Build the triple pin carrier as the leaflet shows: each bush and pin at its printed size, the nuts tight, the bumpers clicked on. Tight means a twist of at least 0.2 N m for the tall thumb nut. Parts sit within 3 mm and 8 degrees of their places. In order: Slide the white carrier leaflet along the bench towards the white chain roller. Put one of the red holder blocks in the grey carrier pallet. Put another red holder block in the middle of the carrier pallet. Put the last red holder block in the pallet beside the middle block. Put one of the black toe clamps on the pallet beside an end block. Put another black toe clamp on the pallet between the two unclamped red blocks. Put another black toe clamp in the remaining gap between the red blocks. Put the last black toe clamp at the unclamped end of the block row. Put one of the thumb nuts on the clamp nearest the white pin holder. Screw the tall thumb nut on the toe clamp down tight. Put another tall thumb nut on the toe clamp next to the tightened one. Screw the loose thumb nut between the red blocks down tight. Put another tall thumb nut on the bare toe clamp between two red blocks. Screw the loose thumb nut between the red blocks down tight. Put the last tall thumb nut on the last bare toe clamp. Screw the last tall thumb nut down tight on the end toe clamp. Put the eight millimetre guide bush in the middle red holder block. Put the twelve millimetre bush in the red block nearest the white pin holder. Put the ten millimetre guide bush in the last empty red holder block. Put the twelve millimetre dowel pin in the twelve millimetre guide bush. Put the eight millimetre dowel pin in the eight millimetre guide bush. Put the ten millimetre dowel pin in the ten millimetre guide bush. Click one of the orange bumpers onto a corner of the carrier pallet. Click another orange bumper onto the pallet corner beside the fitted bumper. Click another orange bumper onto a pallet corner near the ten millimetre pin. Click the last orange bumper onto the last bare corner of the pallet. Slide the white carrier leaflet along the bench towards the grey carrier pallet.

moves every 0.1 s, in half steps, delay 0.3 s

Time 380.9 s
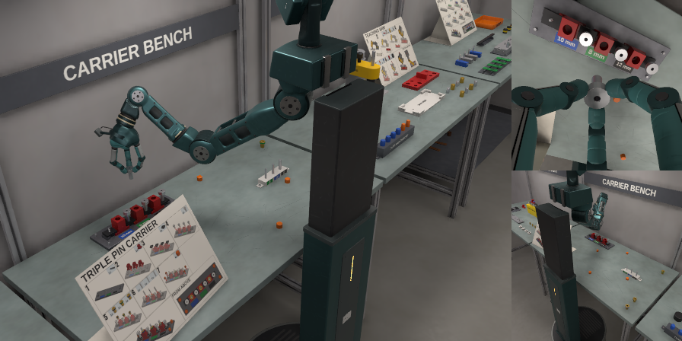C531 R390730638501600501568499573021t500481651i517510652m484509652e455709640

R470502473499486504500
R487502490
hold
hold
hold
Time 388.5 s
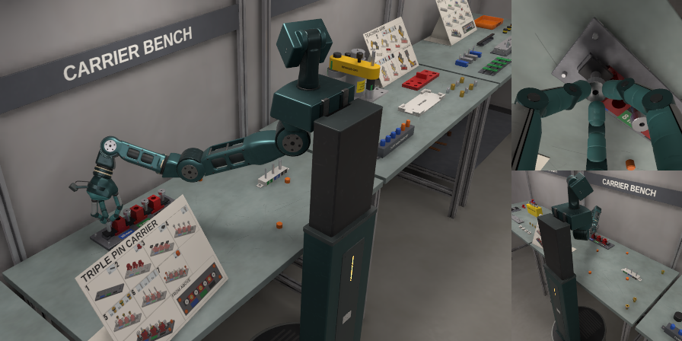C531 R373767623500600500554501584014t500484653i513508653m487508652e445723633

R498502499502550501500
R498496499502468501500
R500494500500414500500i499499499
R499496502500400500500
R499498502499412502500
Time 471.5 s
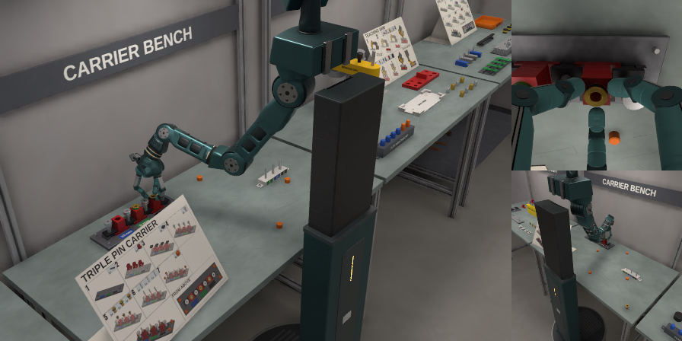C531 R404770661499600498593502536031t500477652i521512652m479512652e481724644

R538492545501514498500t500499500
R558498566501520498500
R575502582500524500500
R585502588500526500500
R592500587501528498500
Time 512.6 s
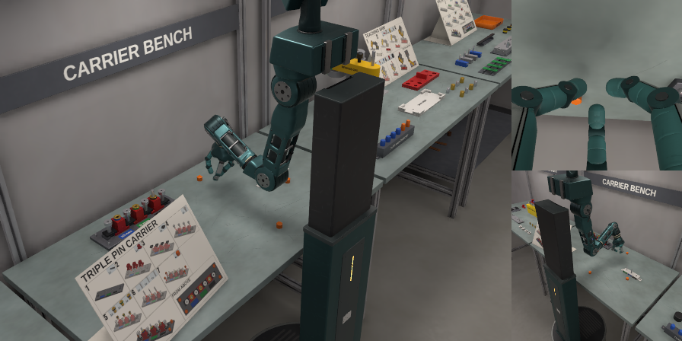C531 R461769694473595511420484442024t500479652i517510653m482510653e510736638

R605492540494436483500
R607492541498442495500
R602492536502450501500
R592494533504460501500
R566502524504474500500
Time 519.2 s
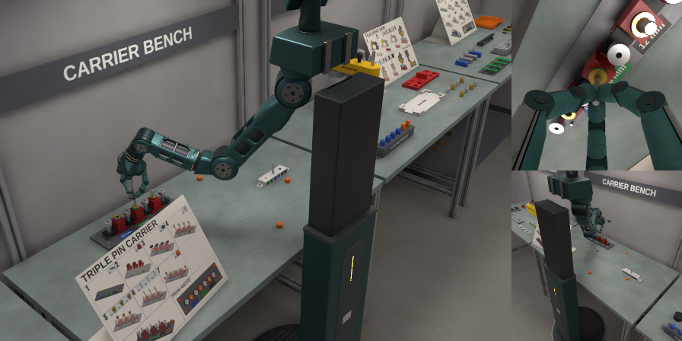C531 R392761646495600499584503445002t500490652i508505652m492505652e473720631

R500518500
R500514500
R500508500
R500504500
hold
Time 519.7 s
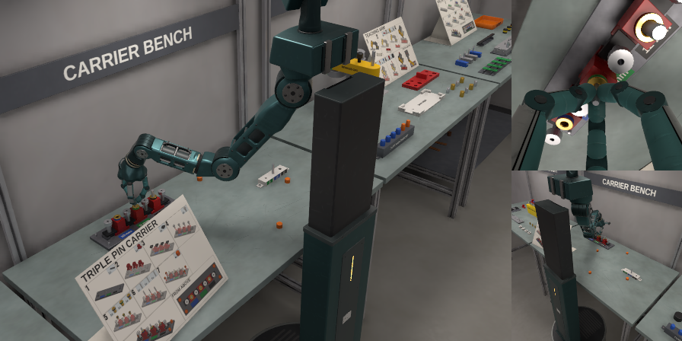C531 R392766646496600499584503445002t500490652i508505652m492505652e474721631

hold
Rt500509495i489494493m511493493
Rt500503499i496498498m504498498
Rt500499500i501500500m499500500
Rt500499500i501501500
Rt500498500i501501500m499501500
Rt500498500i502501500m498501500
Rt500494500i505503500m495503500
Rt500494500i506504500m494503500
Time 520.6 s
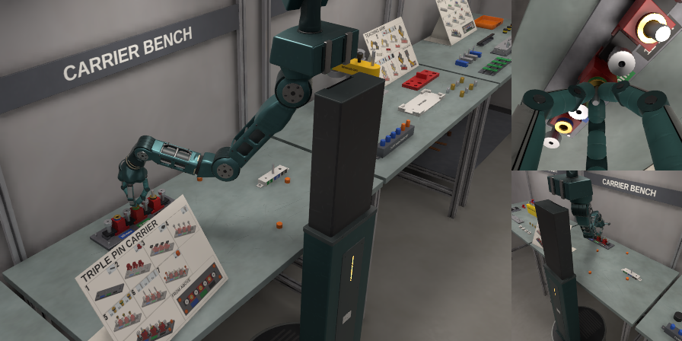C531 R392767646495600499584503445007t500488652i510506652m490506652e474721631

hold
Rt500498500
hold
hold
R502480501t500499500i501501500m499501500
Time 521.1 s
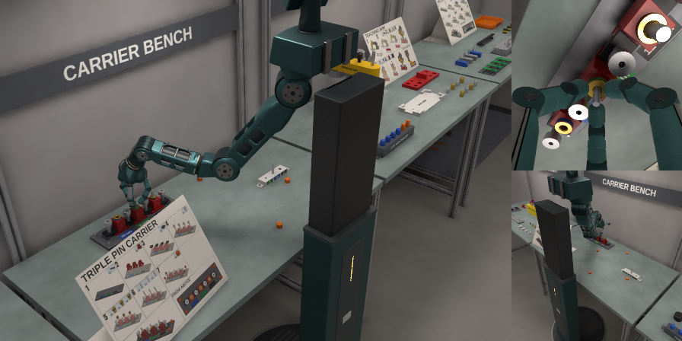C531 R392767646495600499584503445020t500481652i516509652m484509652e474721631

R504462501
R514464512500504500500t500499500
R533474526500508500500
R559488545499512497500
R581498561499516497500
R595500568499522497500
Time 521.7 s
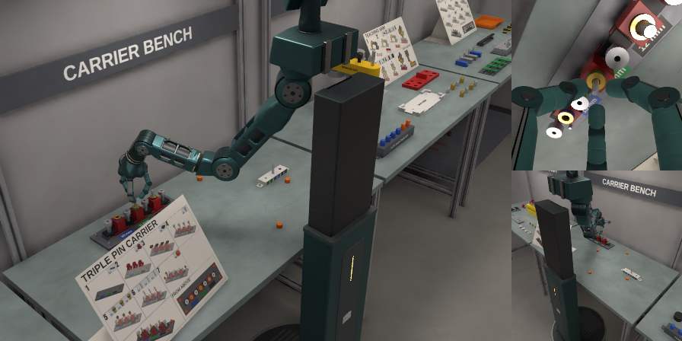C531 R393761647495600499583503444023t500480652i517510652m483510652e474721631

R601500571499524497500
R603502571501526498500
R605502572501528498500
R605500570500530496500
R605500570500530496500
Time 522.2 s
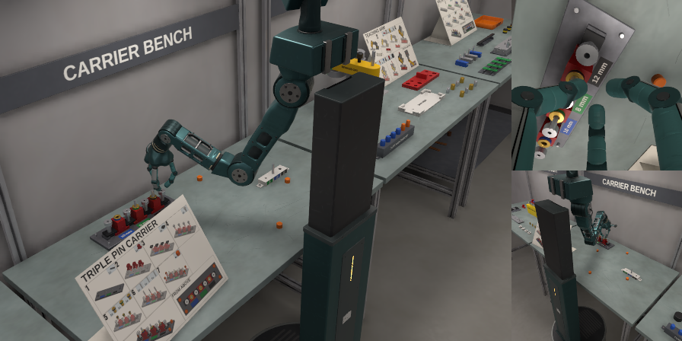C531 R415759663496600498572502431023t500480652i517510652m483510652e488729636

R606502568499532497500
R607502567499536497500
R607502567501538496500
R610500565501538496500
R608500563499538497500
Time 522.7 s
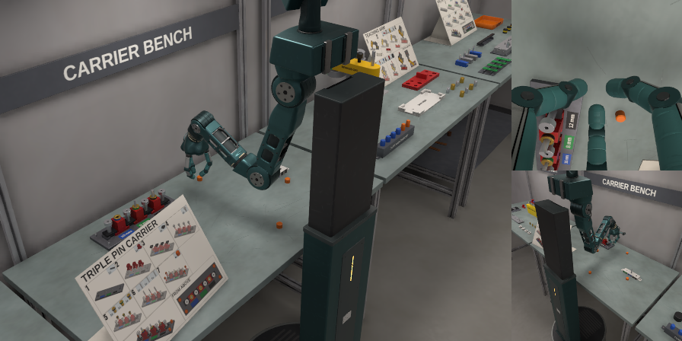C531 R445760682497600499550500413023t500480652i517510652m483510652e504735638

R608502563499540497500
R610502564501542496500
R610500564501542496500
R611500562501542496500
R609504561501540496500
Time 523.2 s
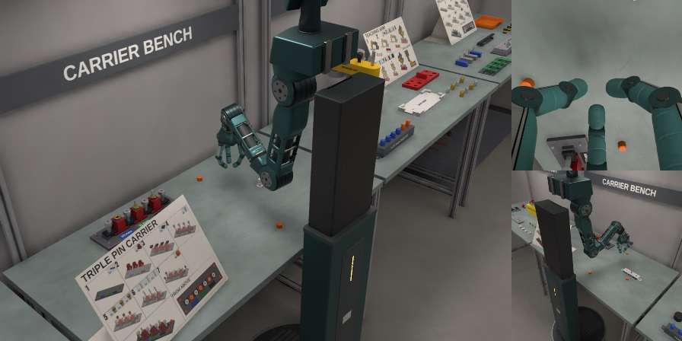C531 R475760700497600499515499401023t500480652i517510652m483510652e514737639

R595516553501534496500
R578528542501528498500
R552538527501518498500
R526538515501510498500
R510524506
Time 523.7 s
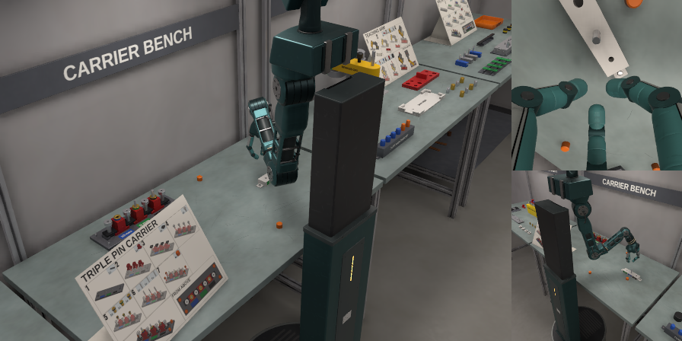C531 R504761716499600499478499402023t500480652i517510652m483510652e519736644

hold
R500502500
hold
hold
hold
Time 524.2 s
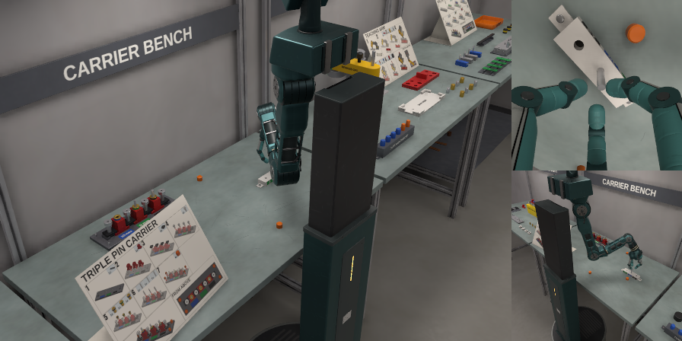C531 R512768720499600499469499405023t500480652i517510652m483510652e521736644

R501510498501500498500
R504520495t500502500i498499500m502499500
R503524497t500505500i497498500m504498500
R503522499
R500514500t500505500i496498500m504498500
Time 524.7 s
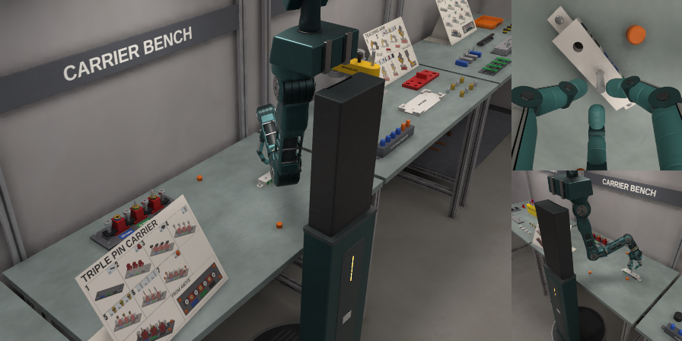C531 R512770719500600500469500405023t500480652i517510652m483510652e521737643

Rt500505500i496498500m504498500
Rt500505500i496498500m504498500
R500500500t500505500i496498500m504498500
Rt500505500i496498500m504498500
Rt500502499i496498498m504498498
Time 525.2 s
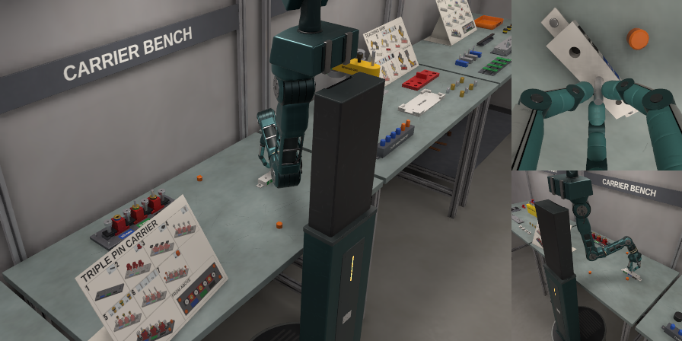C531 R512774719500600500469500405010t500488652i512507652m488507652e522737641

R500498500t500507496i490494494m510494494
R500480500t500511492i484491489m515491489
R498456499t500512493m516491490
R485428494500494500500
R467408485500488500500
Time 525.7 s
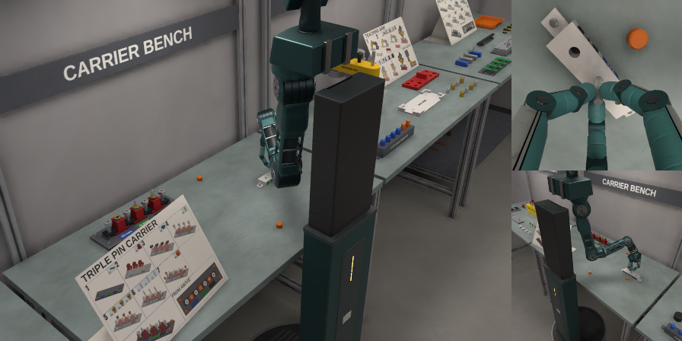C531 R512773719500600500469500405005t500490652i510506652m490506652e522737641

R438410471500480500500
R413428459498472499500
R397458450498464499500
R389484445498460499500
R386496439498460499500
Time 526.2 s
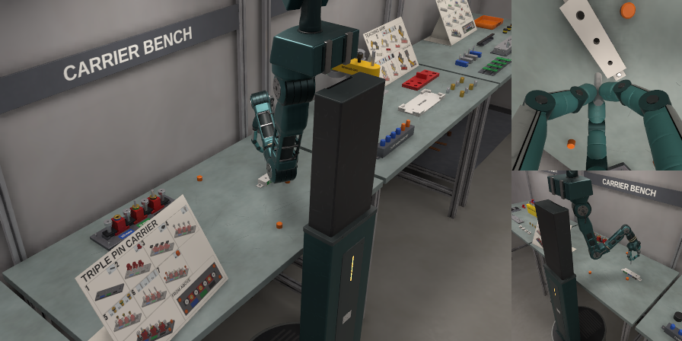C531 R503752714500600501480501402004t500491652i510506652m491505652e518735647

R387498438499458502500
R389500438499458502500
R389502438497460501500
R388502436497462501500
R389502434499462502500
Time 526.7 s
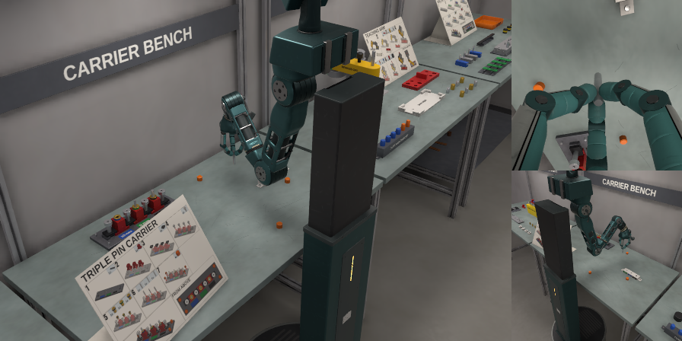C531 R472749699501600501518501402004t500491652i510506652m491505652e509735645

R391502433499464502500
R392500431499466502500
R393500429499466502500
R393500427499468502500
R396500426499470502500
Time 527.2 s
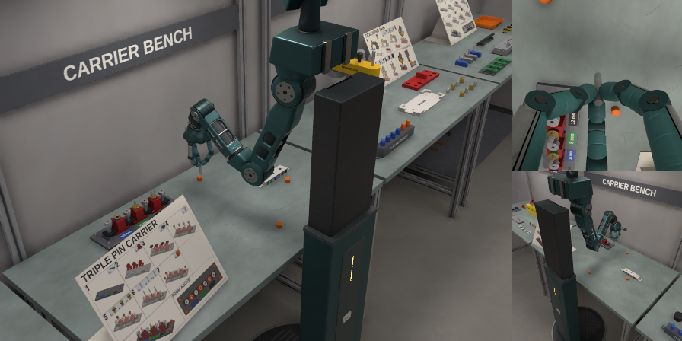C531 R442749681501600501551500414004t500491652i510506652m491505652e498733641

R397500424499472502500
R398500422499474502500
R400500421499476502500
R400500421499476502500
R401500419499478502500
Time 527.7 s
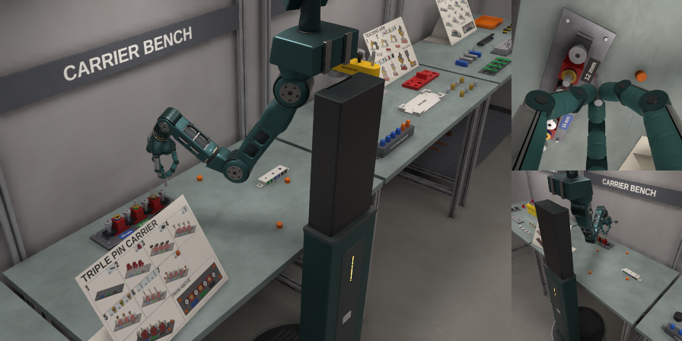C531 R414749661501600501573500432004t500491652i510506652m491505652e483726636

R407500420499480502500
R415502423499482502500
R432514438499486502500
R452524457499490502500
R475524477
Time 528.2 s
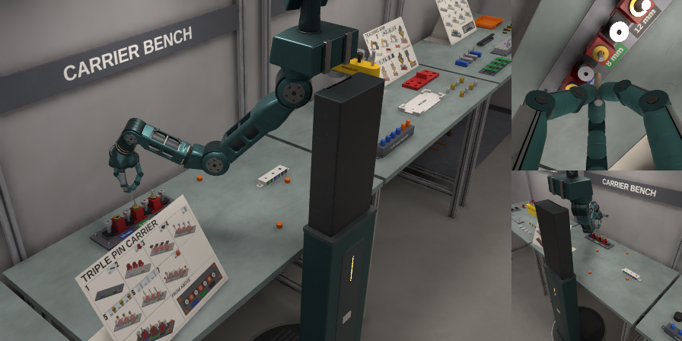C531 R387749639501600501586499449004t500491652i510506652m491505652e466714628

R490518492
R498510499
hold
R500500500499500502500
hold
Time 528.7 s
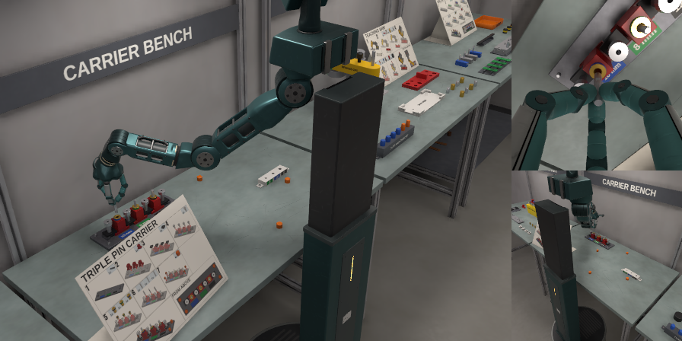C531 R378754630501600501589499454004t500491652i510506652m491505652e459707624

hold
R502506501496500499500
R502512501494500498500
R502514501
R500514500
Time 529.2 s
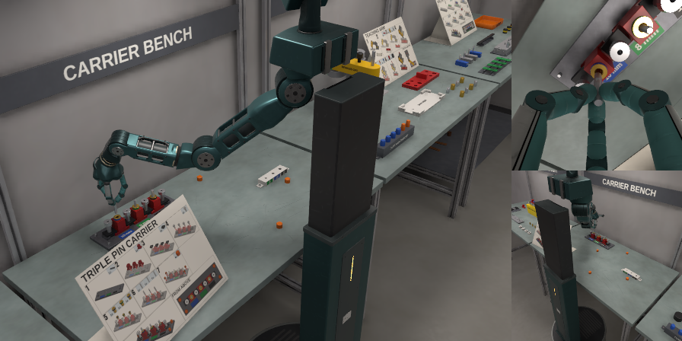C531 R378755630500600500589500454004t500491652i510506652m491505652e459707624

R500514500
R500512500
R502516501
R500518500
R500518500
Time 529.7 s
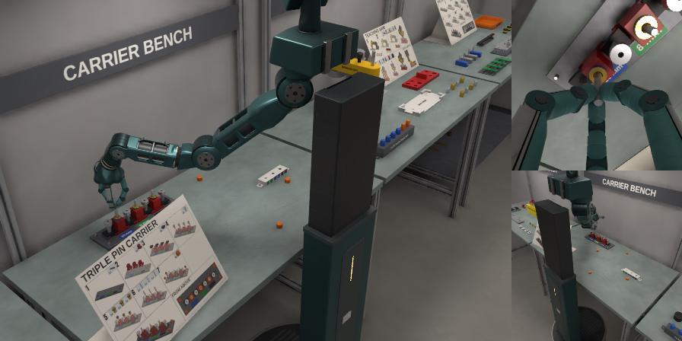C531 R378759630501600498589498454004t500491652i510506652m491505652e459707625

R500518500
R500520500
R500518500
R500514500
R502510501
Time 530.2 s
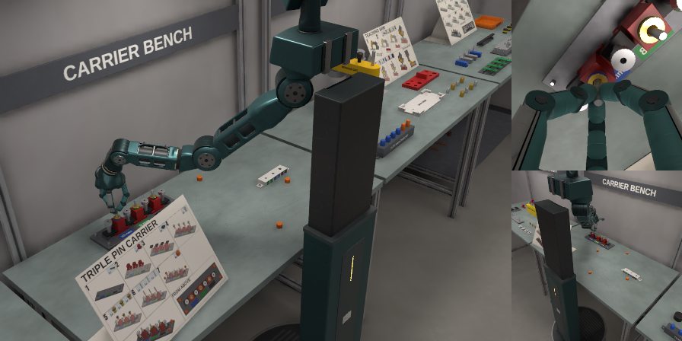C531 R378764630501600498589498454004t500491652i510506652m491505652e459708625

hold
R500500500
hold
hold
Rt500505498i492495496m508496496
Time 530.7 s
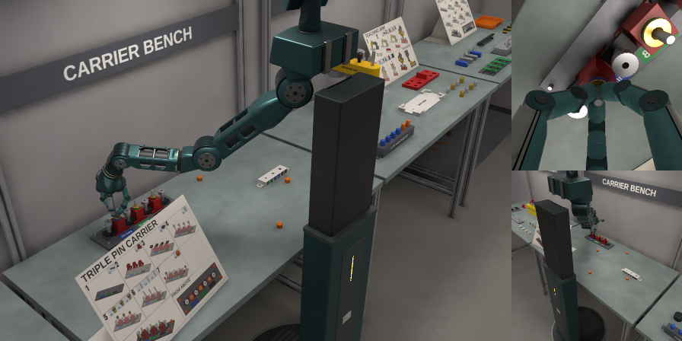C531 R379767630501600498589498454004t500491652i510506652m491505652e460708625

Rt500500499i499500500m501500500
Rt500499500i501500500m499500500
Rt500499500i501501500m499501500
Rt500498499i502501499m498501499
Rt500497499i502501499m498501499
Rt500493500i505503500m495503500
Rt500494501
